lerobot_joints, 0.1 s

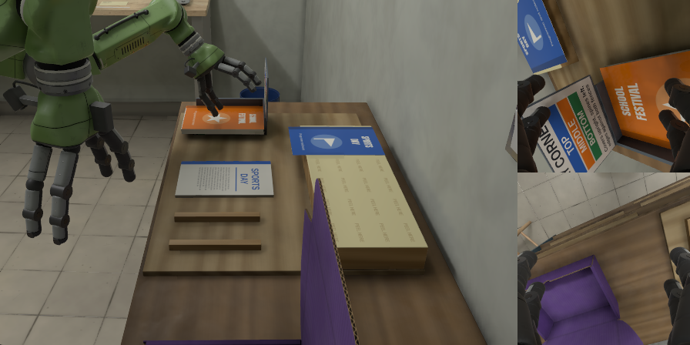R joints -11 19 88 9 67 -156 -13, 568 -105 266, 0 0 -100, 0 100 0, 126, tips 18 -74 147, 18 74 147, -18 74 147, -18 -74 147. L joints 57 -5 59 54 57 -95 -28, 483 600 122, 64 11 -76, -77 6 -63, 118, tips 19 68 146, 18 -66 147, -18 -66 147, -18 69 146. Torso joints 768. Base. Camera 969 -575 644, -29 81 -50, 94 34 2
{"right_j1.pos": -10.7, "right_j2.pos": 18.6, "right_j3.pos": 88.4, "right_j4.pos": 8.8, "right_j5.pos": 66.7, "right_j6.pos": -155.8, "right_j7.pos": -12.6, "right_grip.pos": 100, "right_thumb_x.pos": 18.4, "right_thumb_y.pos": -73.8, "right_thumb_z.pos": 146.7, "right_index_x.pos": 18.4, "right_index_y.pos": 73.7, "right_index_z.pos": 146.7, "right_middle_x.pos": -18.4, "right_middle_y.pos": 73.7, "right_middle_z.pos": 146.7, "right_ring_x.pos": -18.4, "right_ring_y.pos": -73.7, "right_ring_z.pos": 146.7, "left_j1.pos": 57.1, "left_j2.pos": -5.1, "left_j3.pos": 59.1, "left_j4.pos": 53.7, "left_j5.pos": 57.3, "left_j6.pos": -94.7, "left_j7.pos": -28.1, "left_grip.pos": 93, "left_thumb_x.pos": 18.6, "left_thumb_y.pos": 67.7, "left_thumb_z.pos": 146.4, "left_index_x.pos": 18.4, "left_index_y.pos": -66.1, "left_index_z.pos": 146.7, "left_middle_x.pos": -18.4, "left_middle_y.pos": -66.2, "left_middle_z.pos": 146.9, "left_ring_x.pos": -18.4, "left_ring_y.pos": 69.4, "left_ring_z.pos": 145.9, "t1.pos": 767.9, "forward.pos": 0.0, "left.pos": 0.0, "turn_left.pos": 0.0}

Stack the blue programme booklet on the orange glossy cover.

{"right_j1.pos": -10.7, "right_j2.pos": 18.5, "right_j3.pos": 88.5, "right_j4.pos": 8.8, "right_j5.pos": 66.8, "right_j6.pos": -155.8, "right_j7.pos": -12.6, "right_grip.pos": 100, "right_thumb_x.pos": 18.4, "right_thumb_y.pos": -73.8, "right_thumb_z.pos": 146.7, "right_index_x.pos": 18.4, "right_index_y.pos": 73.6, "right_index_z.pos": 146.7, "right_middle_x.pos": -18.4, "right_middle_y.pos": 73.6, "right_middle_z.pos": 146.7, "right_ring_x.pos": -18.4, "right_ring_y.pos": -73.6, "right_ring_z.pos": 146.7, "left_j1.pos": 54.2, "left_j2.pos": -4.9, "left_j3.pos": 62.4, "left_j4.pos": 52.8, "left_j5.pos": 58.9, "left_j6.pos": -104.8, "left_j7.pos": -29.6, "left_grip.pos": 100, "left_thumb_x.pos": 18.6, "left_thumb_y.pos": 84.7, "left_thumb_z.pos": 140.4, "left_index_x.pos": 18.4, "left_index_y.pos": -84.1, "left_index_z.pos": 140.7, "left_middle_x.pos": -18.4, "left_middle_y.pos": -84.2, "left_middle_z.pos": 140.9, "left_ring_x.pos": -18.4, "left_ring_y.pos": 84.4, "left_ring_z.pos": 140.9, "t1.pos": 767.9, "forward.pos": -0.1, "left.pos": 0.1, "turn_left.pos": 0.0}
